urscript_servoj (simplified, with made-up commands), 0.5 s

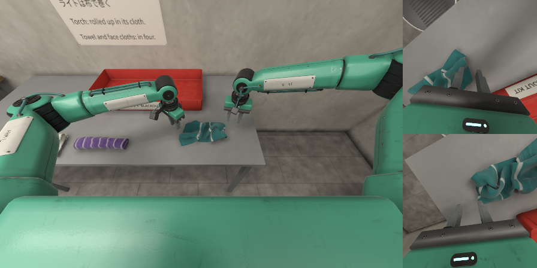R joints 101 35 -115 104 -86 70 -102, 565 -158 124, 0 0 -100, 21 98 0, 39. L joints 77 36 -86 108 78 -90 29, 540 128 114, 0 1 -100, 68 74 1, 30. Torso joints 647. Base. Head 0 55. Camera 128 0 626, 57 0 -82, 0 -100 0
right: servoj([1.7653, 0.6177, -2.0158, 1.8214, -1.4928, 1.2136, -1.7773])
right: rq_move(165)
left: servoj([1.3406, 0.6312, -1.5023, 1.8763, 1.3656, -1.5651, 0.4976])
left: rq_move(187)
set_torso([0.647])
set_base([0.000, 0.000, 0.0000])
set_head([-0.0002, 0.9597])

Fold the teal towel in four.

right: servoj([1.7377, 0.5479, -2.0358, 1.8394, -1.5250, 1.1734, -1.8421])
left: servoj([1.3090, 0.5910, -1.5550, 1.9290, 1.3139, -1.5297, 0.2427])
set_base([0.000, 0.000, -0.0001])
